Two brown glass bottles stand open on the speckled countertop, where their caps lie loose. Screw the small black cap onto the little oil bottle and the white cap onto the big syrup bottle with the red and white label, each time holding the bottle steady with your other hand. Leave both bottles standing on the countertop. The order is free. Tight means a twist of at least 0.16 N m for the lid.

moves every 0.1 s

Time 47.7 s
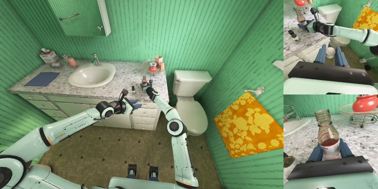C549 R505657424466526591594500535052e548630301 L495624340564554554564500423031e408579253

R500491499
R500487492499499500500
R499484483500498500500
R500486472500496500500
R499491460501494501500
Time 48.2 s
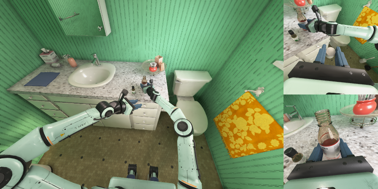C549 R505652418464527589593500537052e556626299 L495624340564554554564500423031e408579253

R499495452501493501500
R498498448501492500500
R498498448501492500500
R498501447500492500500
R498502447500493500500
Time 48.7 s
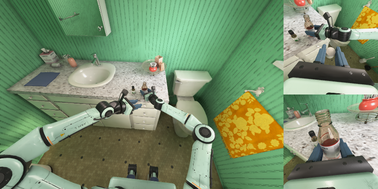C549 R504652396455526585588500547052e579627292 L495624340564554554564500423031e408579253

R498502447500493500500
R498503447500493500500
R498503447500492501500
R498503448500492501500
R498503448500492500500
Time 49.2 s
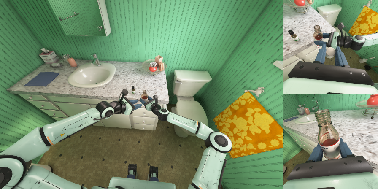C549 R503653373446526580583500556052e593628282 L495624340564554554564500423031e408579253

R498503447500493500500
R498503447500493500500
R498503452500494500500
R498503462500494500500
R499502475
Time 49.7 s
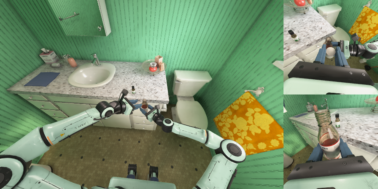C549 R503654353439526575577499563052e603629273 L495624340564554554564500423031e408579253

hold
hold
R500500499
hold
hold
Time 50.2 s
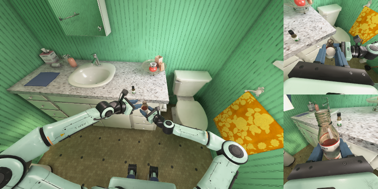C549 R503655351438526574577499564052e604629272 L495624340564554554564500424031e408579253

hold
L508500507
L516500515e513499519
L526500523e519500529
L530501526e522501532
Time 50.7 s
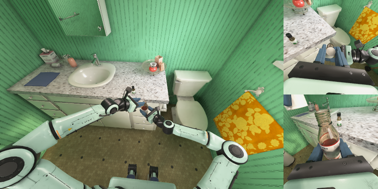C549 R503655351438526574577499564052e604629272 L500625345564555554564500423031e412579258

L525503521
L517505515
L508505507
hold
hold
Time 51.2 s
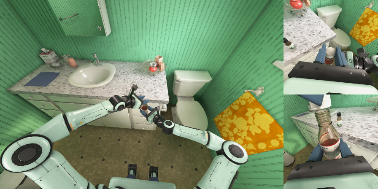C549 R503655351438526574577499564052e604629271 L506626350564554554564500423031e417579266

L500500500
hold
hold
L500502500
L500504500
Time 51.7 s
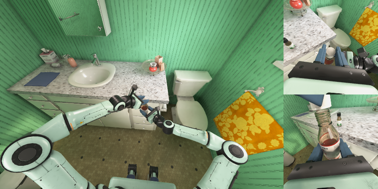C549 R503655351438526574577499564052e604629272 L506626350564554554564500424031e418579266

L500506500
L500507500
L500507499
L499508499
R500499500 L500500500500500500500
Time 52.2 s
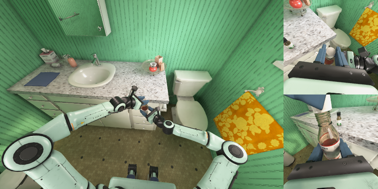C549 R503655351438526574577500564052e604629271 L507628350565554554564500423031e418579266

L499499500
hold
hold
hold
hold
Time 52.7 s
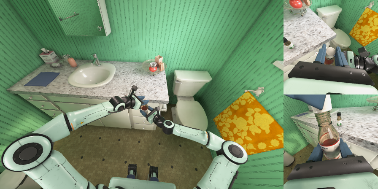C549 R503655351438526574577499564052e604629272 L506628350564554554564500423031e417579266

L500499499
L499497499
L499497498
hold
L500500499499500500500
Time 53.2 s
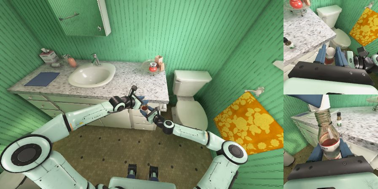C549 R503655351438526574577499564052e604629272 L506627350564554554564500423031e417579266

L500500499
hold
hold
hold
hold
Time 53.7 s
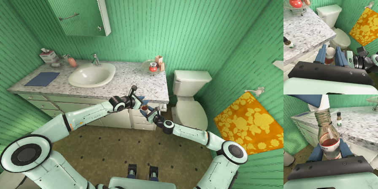C549 R503655351438526574577499564052e604629272 L506627350564554554564500423031e417579266

hold
L501501500
L501503500
L501505500
L500505500
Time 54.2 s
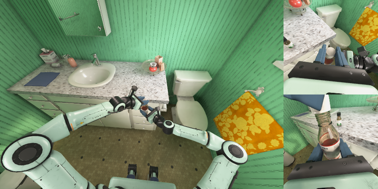C549 R503655351438526574577500564052e604629272 L506628350564554554564500423031e417579266

L499505500
L500505500
L500505500
L500505500
L500505500
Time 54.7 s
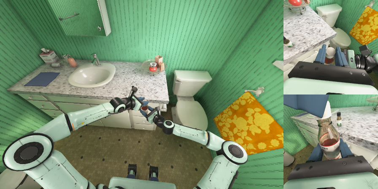C549 R503655351438526574577499564052e604629272 L506630350564554554564500423031e417579267

hold
hold
hold
hold
L500500499500500500523
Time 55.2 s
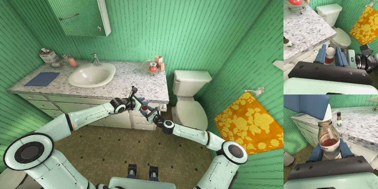C549 R503655351438526574577499564052e604629271 L506631350564554554564500423031e418579267

hold
hold
hold
L500501501499496502500
L500502501496489505500e528478488
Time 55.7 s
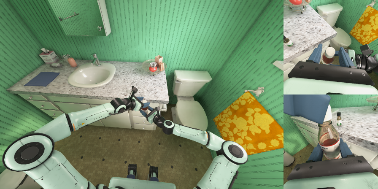C549 R503655351438526574577499564052e604629271 L506631350562556555566500425054e419579266

L500502501493482507500
L499500501491476508500e536478489
L497499502489470508500
L495499503487465508500
L495499503484460507500
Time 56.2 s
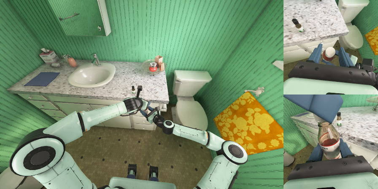C549 R503655351438526574577499564052e604629272 L506632351531571563590499457054e432571264

L496500501480454506500
L496502499477449504500
L496503496474446501500
L497504495473445497500
L499505493474445492500
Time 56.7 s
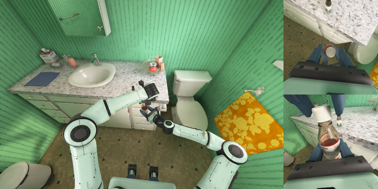C549 R503655351438526574577499564052e604629271 L503632351490589544597499524054e448579282

L500505493476445488500
L501505494479445484500
L502504496482448483500
L502503497486454483500
L502502498491466486500
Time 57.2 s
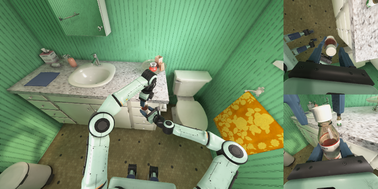C549 R503655351438526574577499564052e604629271 L504634348495600502545500589054e459589291

L501501499496480492500
hold
L500499500499498499500
L500500500
hold
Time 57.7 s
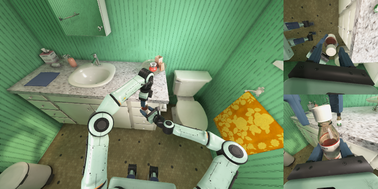C549 R503655351438526574577499564052e604629271 L504634348500600499534501594054e458590292

L500500500500500500473
hold
hold
hold
L500500499500511500500
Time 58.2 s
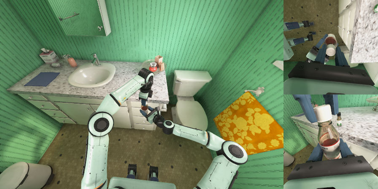C549 R503655351438526574577499564052e604629271 L504634348500600499534501594031e458590292

L500500499500532500495
L500501499500553500500
L500501500500564500500
L500501500500567500500
L500501500499568500500
